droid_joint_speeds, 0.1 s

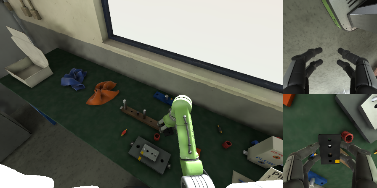R joints -4 -13 36 92 60 -142 -44, 453 -150 929, 8 9 -99, -27 96 7, 49, tips 18 -32 146, 18 33 146, -18 33 146, -18 -32 146. L joints 99 -16 13 47 140 52 137, -22 365 574, -31 -1 -95, -60 -78 20, 39, tips 18 28 147, 18 -28 146, -18 -28 146, -18 28 147. Torso joints 802. Base. Head 0 50. Camera 109 0 1645, 64 0 -77, 0 -100 0

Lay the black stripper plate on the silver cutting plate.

[-0.25, -0.17, 0.04, 0.18, 0.09, -0.12, -0.38, 0.74, 0.000, 0.000, 0.000, 0.000, 0.000, 0.000, 0.000, 0.000, 0.000, 0.000, 0.000, 0.000, 0.00, 0.00, 0.00, 0.00, 0.00, 0.00, 0.00, 0.68, 0.000, 0.000, 0.000, 0.000, 0.000, 0.000, 0.000, 0.000, 0.000, 0.000, 0.000, 0.000, 0.000, 0.000, 0.000, 0.00, 0.00, 0.00]
